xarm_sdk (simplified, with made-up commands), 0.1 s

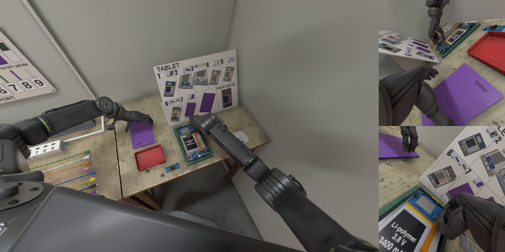R 539 91 23, 4 3 -100, 83 56 5, 0, tips 14 35 91, 16 44 92, 5 36 62, -8 34 55, -18 33 50. L 475 351 38, -2 -1 -100, -55 83 0, 81, tips 12 24 96, 18 -102 96, 3 -103 97, -10 -103 94, -24 -99 77. Base. Head 13 54. Camera 125 19 641, 57 13 -81, 22 -97 0
right.set_servo_cartesian([538.7, 90.8, 23.0, 177.3, 0.0, 124.0])
right.set_gripper_position(0)
right.move_thumb(14.1, 34.6, 91.1)
right.move_index(15.7, 44.5, 92.2)
right.move_middle(5.5, 36.2, 61.8)
right.move_ring(-7.9, 33.6, 55.3)
right.move_little(-18.0, 32.9, 50.1)
left.set_servo_cartesian([475.2, 351.3, 37.7, -180.0, -1.5, -146.3])
left.set_gripper_position(850)
left.move_thumb(12.1, 23.8, 95.5)
left.move_index(17.6, -102.0, 96.2)
left.move_middle(3.5, -103.2, 97.1)
left.move_ring(-10.2, -103.1, 94.0)
left.move_little(-23.8, -98.9, 77.0)
base.move(0.0, 0.0, 0.0)
head.move(12.9, 54.4)

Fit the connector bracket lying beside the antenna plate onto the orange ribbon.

right.set_servo_cartesian([538.9, 90.5, 18.2, 177.2, 0.0, 124.1])
right.set_gripper_position(4)
right.move_thumb(15.1, 36.6, 89.1)
right.move_index(16.7, 40.5, 90.2)
right.move_middle(5.5, 36.2, 58.8)
right.move_ring(-7.9, 33.6, 53.3)
right.move_little(-18.0, 32.9, 48.1)
left.move_thumb(12.2, 23.9, 95.5)
left.move_middle(3.5, -103.3, 97.1)
left.move_ring(-10.3, -103.1, 94.1)
left.move_little(-24.0, -100.0, 75.7)
base.move(0.1, 0.0, 0.0)
